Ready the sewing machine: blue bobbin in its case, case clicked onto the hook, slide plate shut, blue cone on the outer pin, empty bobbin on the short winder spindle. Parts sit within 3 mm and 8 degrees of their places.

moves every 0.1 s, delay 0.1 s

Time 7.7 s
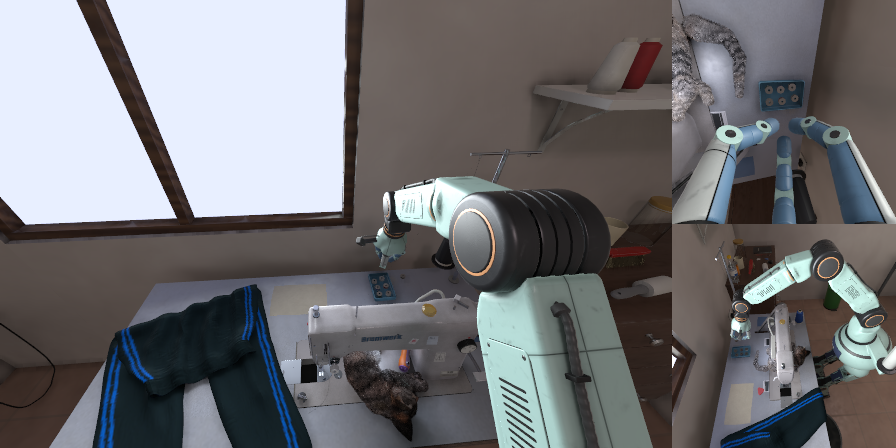C536 R538642393500597523540479589014t500485647i513507647m487508647e545544300

R498545520487508501500
R499544514491505501500
R499535508495503501500
R500525503
R500516501
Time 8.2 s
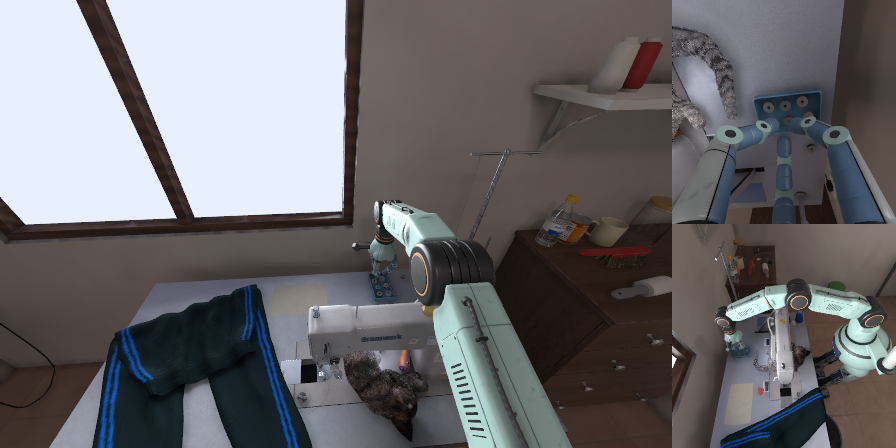C536 R537665401500600500551500586014t500485647i513507647m487508647e544577319

R500510501
hold
R500501500
hold
hold
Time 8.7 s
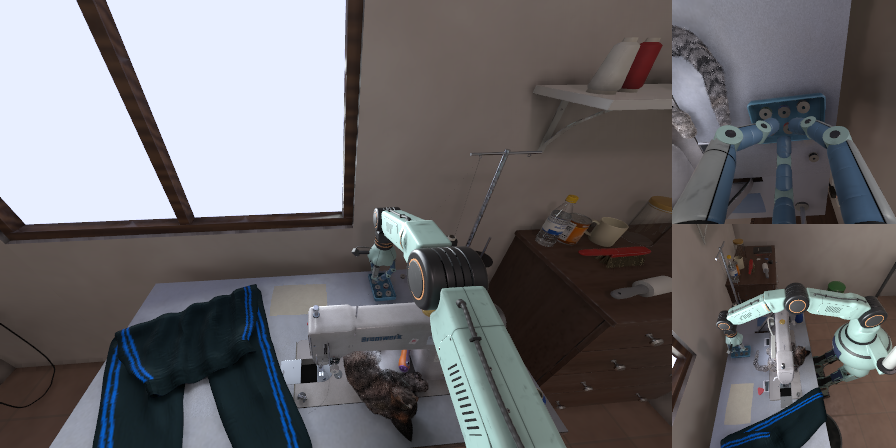C536 R537670402500600500551500586014t500485647i513507647m487508647e544580320

R500512501
R501525502
R501526501
R501521500
R500514500
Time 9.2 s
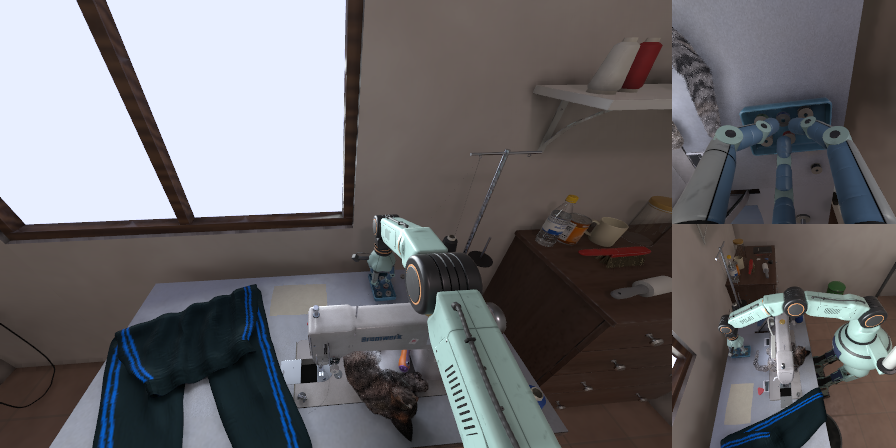C536 R537678402500600500551500586014t500485647i513507647m487508647e544585321

R500509500
hold
hold
hold
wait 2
Rm500499500
